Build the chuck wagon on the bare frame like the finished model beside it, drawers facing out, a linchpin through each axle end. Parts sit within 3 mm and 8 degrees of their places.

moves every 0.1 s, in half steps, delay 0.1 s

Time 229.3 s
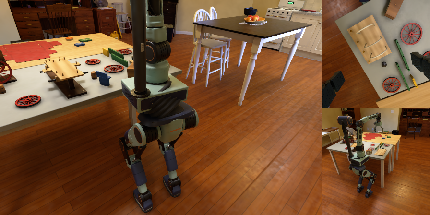C532 R472529581500600499413500451138e488478497

hold
R486500511
R465500528501498502500
R440502548504496502500
R424500560507496503500
R415502565508496505500
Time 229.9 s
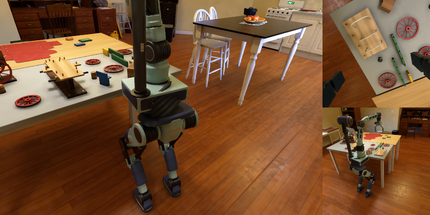C532 R463529588499600501414500450138e482480502

R414508566506494506460
R416518567506494506460
R415528568508494505460
R418542566508496505460
R424554560508496505460
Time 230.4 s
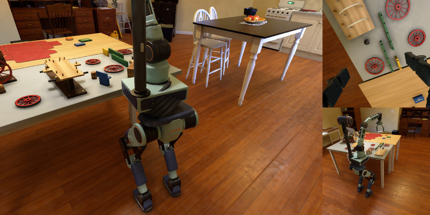C532 R439534607495600506416499445114e468490520

R432564555508496505460
R438576549508494505460
R446588542506494506460
R454596537509496507469e473516505
R462600530509496507500
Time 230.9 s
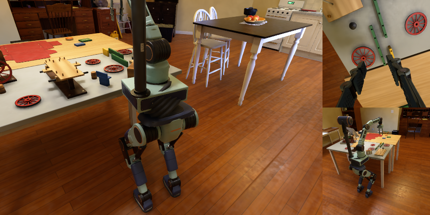C532 R422555620490599510419498442041e459499530

R471602522508494505500
R479606520508494505500
R483608515508496505500
R489604509507496503500
R494600506507496503500
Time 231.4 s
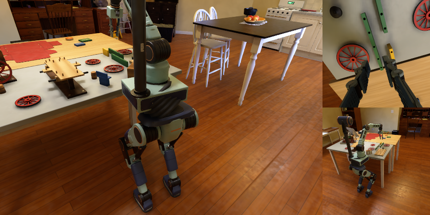C532 R415584625485598516422498438032e454503531

R496582505507496503500
R499554503
R500530500503498501500e491506501
R500512500
hold
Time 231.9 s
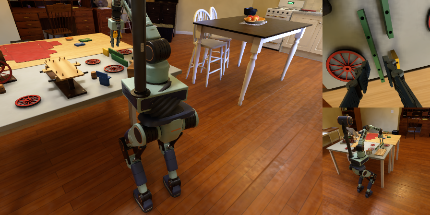C532 R414600626483597519423499436032e452506533

hold
R502522499
R501544497
R497554499497500499500
R497548502
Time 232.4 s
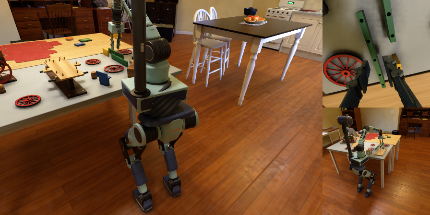C532 R414606626484597519423499436032e451507533

R499536505
R499524503
hold
hold
hold
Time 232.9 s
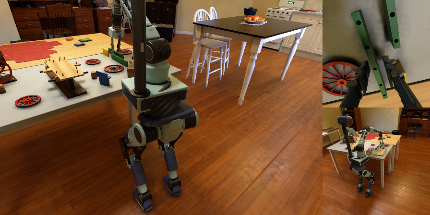C532 R414614626484597518423499436032e449511536

R500500500500500500468
hold
hold
hold
hold
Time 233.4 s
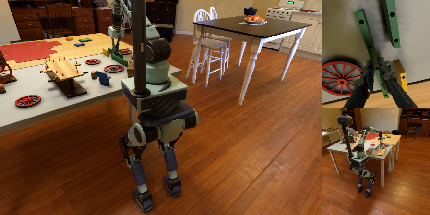C532 R414613626484597518423499436012e449511536

hold
hold
hold
R499476498
R497448495
R491426477
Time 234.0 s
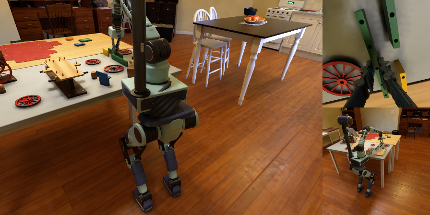C532 R414612626484597518423499436011e450510536

R484420458
R475424438
R469436425
R463452415e503458431
R463460411498500501500e504464432
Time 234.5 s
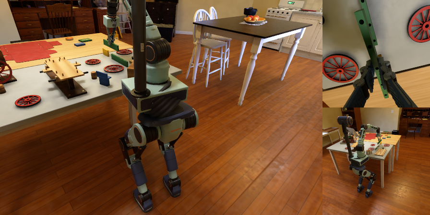C532 R408592613483597519423499436011e452498522

R460468407
R459474405
R459478405
R459482405498500501500
R458484404
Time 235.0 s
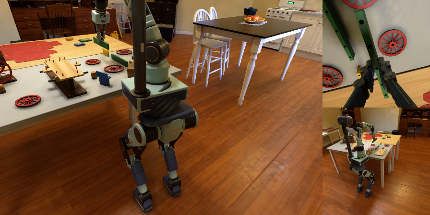C532 R398583587483597519423499436011e456489504

R458486404
R456490400497498499500
R458492404497498502500
R457494402
R457494402
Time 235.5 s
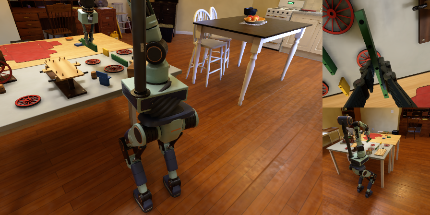C532 R387580560482597518424498435011e461484492

R456496400
R458496404498500501500
R457496402e497500467
R458498404
R456500403497500502500
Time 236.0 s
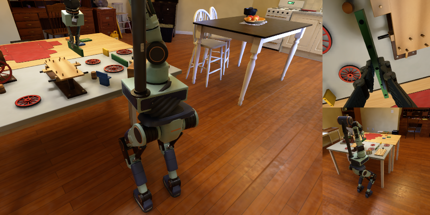C532 R375579533481597517424497436011e463483483

R457500402
R458502404
R458504404498498501500
R462506413
R467508422
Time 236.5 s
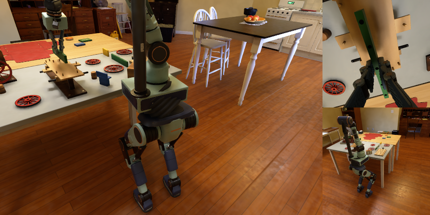C532 R364579506481597516424495435011e459484476

R476512444
R484512465
R493506485
R497502495
hold
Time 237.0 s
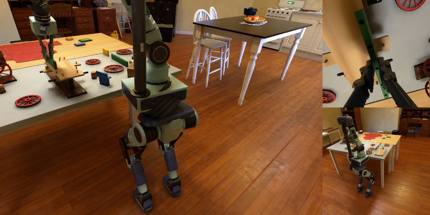C532 R358582493480597516424495435011e455487471

hold
R502504499498500501500
R502510499
R500516500
R500522500
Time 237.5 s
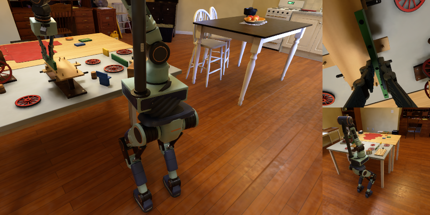C532 R358583492480597515424494435011e455487472

R500522500
R500528500500500500500
R500530500
hold
hold
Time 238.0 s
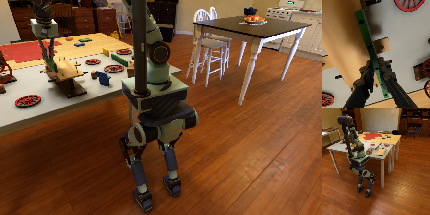C532 R358584492478596515424493435011e455487471

R500518500
R500506500
R501494502
R501486502
R500486500
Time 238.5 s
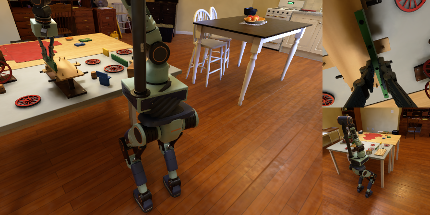C532 R358583492479597515424494435011e456487472

hold
R500498500
hold
hold
R500504500
R501510502501500502500
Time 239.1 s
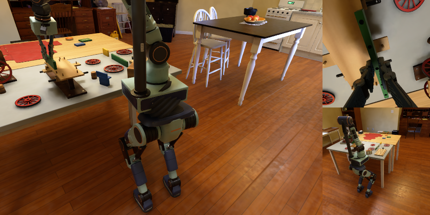C532 R358582492479597515424494435011e456487472

R503516501
R500520500
R499522498
R499522498
hold
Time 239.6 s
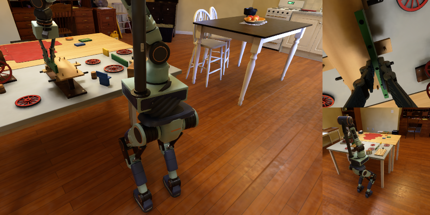C532 R359587493479597515424494435011e455487471

R499504498
hold
hold
R499502498500500500513
hold
hold
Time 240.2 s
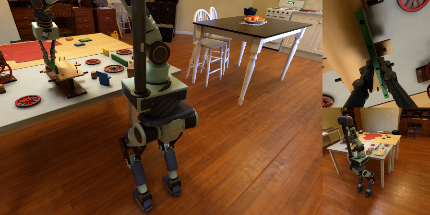C532 R359588492479597516424494435017e455487471

hold
R502486499
R503462498e515492498
R510452505e523488503
R521462523e525486511
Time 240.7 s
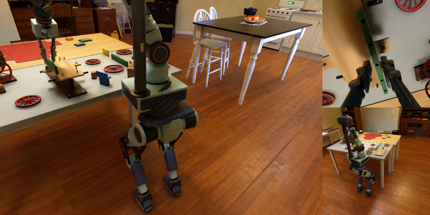C532 R359582492479596515424494435024e456487471

R534478549496500498500e527486521
R548488572494500494500
R555492584493500492500
R559496590492500491500
R559498590491500489508
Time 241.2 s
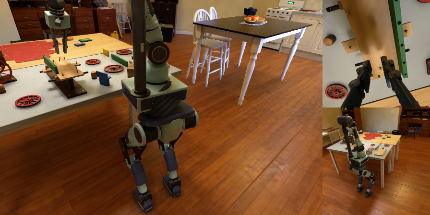C532 R371577509483598511424494435024e463483478

R559500595491500489500
R559502595491500489500
R561504594491500489500
R559504590491500489500
R560504592491500489500
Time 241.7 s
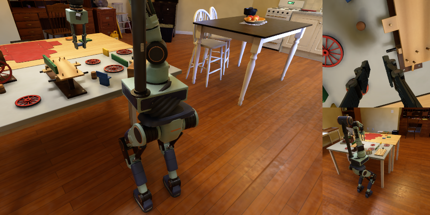C532 R387578535492600502424495436032e463483487

R560508592491500489500
R559510595491500489500e465520539
R559512595492500491500e463524543
R560514592492500491500
R561518589493500488500
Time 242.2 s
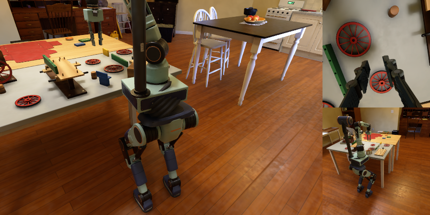C532 R401580559501600493423496436032e455487498

R562522591493500488500
R560530588491500489500
R561536587491500489500
R553548576492500491500
R544560562494500490500
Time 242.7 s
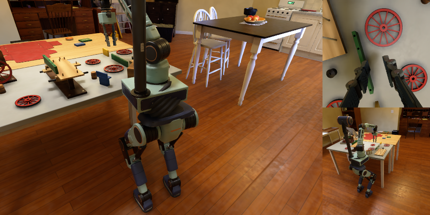C532 R419588585512598483423498436032e448498517

R533558543495500491500
R517546520497500495500
R506530506
hold
R500502500
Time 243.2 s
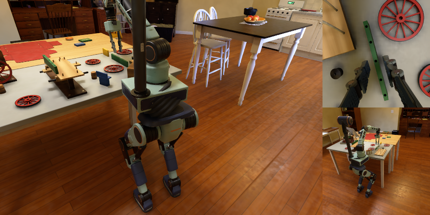C532 R425600593517596479423499436032e444508529

hold
hold
R500520500
R502542499499500498500e485516502
R502552496
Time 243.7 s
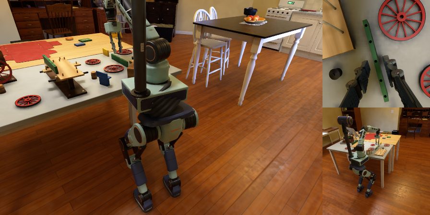C532 R425603593517596480423500436032e444509529

R502548496
R503534498
R502522499
R501510497
hold
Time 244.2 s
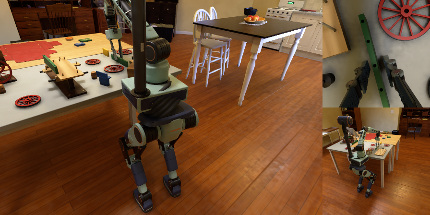C532 R426613592517596479423500436032e441512530

hold
hold
R500500500500500500468
hold
hold
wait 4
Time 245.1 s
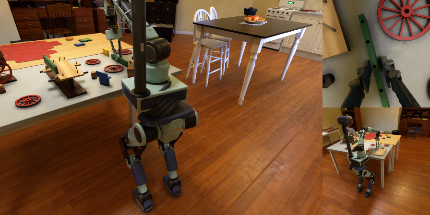C532 R426613592517596479423500436019e441512530

hold
hold
hold
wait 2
R500476500
R498448497
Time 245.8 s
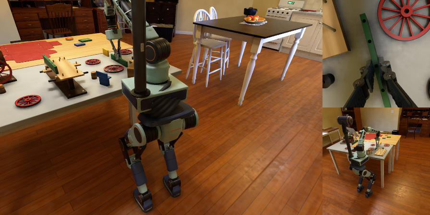C532 R426613592517596479423500436011e441512530

R491426485
R481416469
R470418450498500501500
R461428435
R454442423e502468445
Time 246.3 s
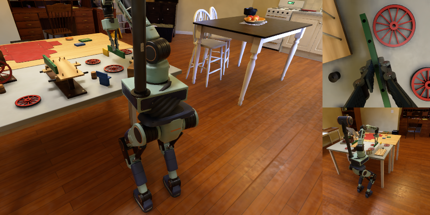C532 R423596587517596480423500436011e445503522

R449456419498500501500e500474446
R447466415e502478450
R446472414497500502500e503480454
R444480410
R443484408
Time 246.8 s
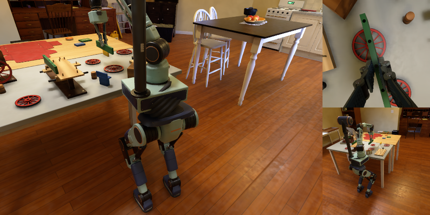C532 R408582563516596479423498436011e446495507

R444488410
R445492412497500502500
R444494410
R444496410
R444500410498500501500
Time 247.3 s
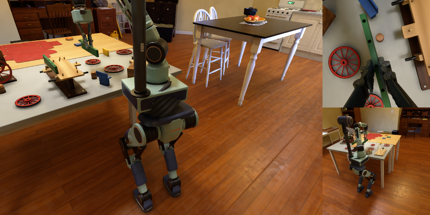C532 R393579538515596477423497436011e447492496

R445502412
R447504415497502502500
R452508424e484508473
R464512444e486508476
R477514465
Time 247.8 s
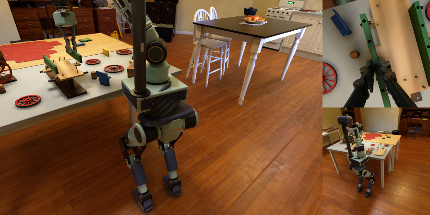C532 R380579516514596476423496437011e443493488

R491508485
R497502495
R500500500
hold
hold
hold
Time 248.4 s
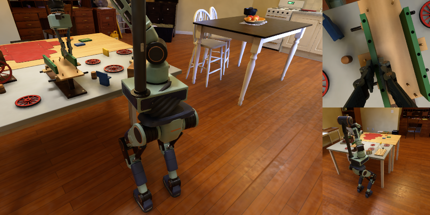C532 R376582510514596476423495437011e442494487

R499502503502498499500
R498508504505498497500
R497516502
R498520501
R501520502500500500500
R500518500
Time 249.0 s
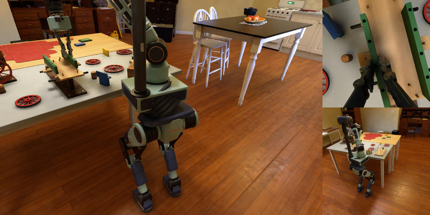C532 R375585510516596478423498436011e440495486

R500510500
R500504500
hold
hold
R500504500500500500513
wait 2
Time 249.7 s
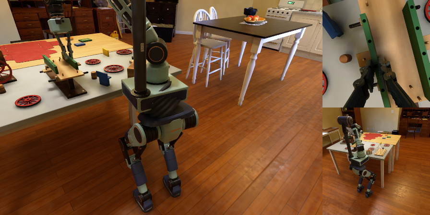C532 R375587510516596478423498436013e440496486

hold
R499486503
R498462504
R500452516
R502462534
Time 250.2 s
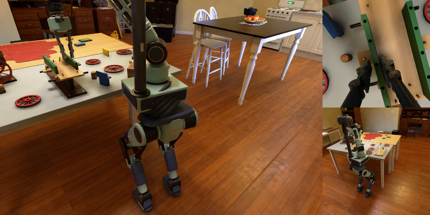C532 R375584511516596478423498436024e440495487

R507478559504500502500
R514488582505500504500
R519492598509500507500
R520496607511500507500
R519498605510500508507e500506528
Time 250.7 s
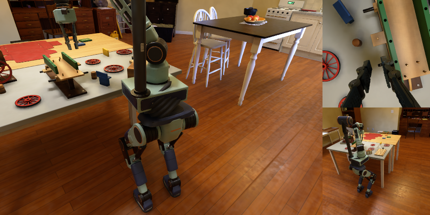C532 R378577529513598482423498436024e441495493

R519500610511500510500
R520502607512500509500
R523502608512500509500
R521502609512500509500
R520504607512500509500
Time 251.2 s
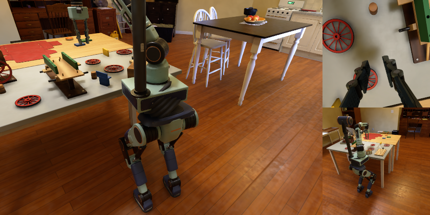C532 R383577558504600491423498436031e442497503

R520506607511500507500
R521508609512500509500
R519510610512500509500
R520512607512500509500
R520518607514500508500e497528546
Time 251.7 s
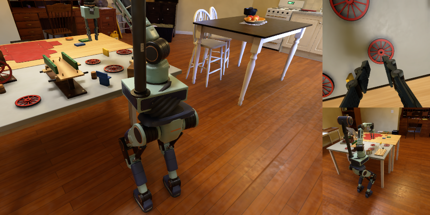C532 R388579588496600501424498436031e442502516

R520522607514500508500
R518528604512500509500
R518536604512500509500
R514546594512500509500
R509556576512500509500
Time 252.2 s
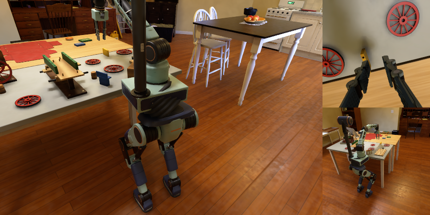C532 R394586618489599512424499435031e442512531

R506556552510500508500
R503546528508500505500
R498528508
R496512500503500501500
hold
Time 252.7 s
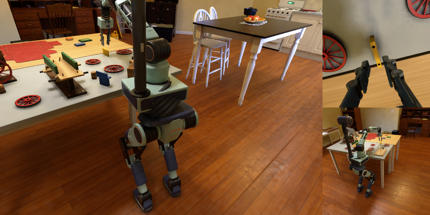C532 R395599630484597518424499435031e443518538

hold
R498522501
R497544502
R496556505
R496552505
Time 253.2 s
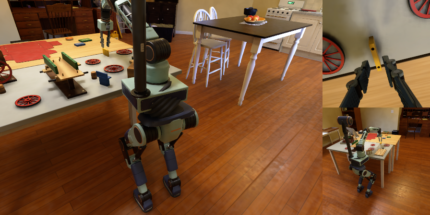C532 R394604630483597519424500435031e442520538

R496538505
R497524502
R498510501
hold
hold
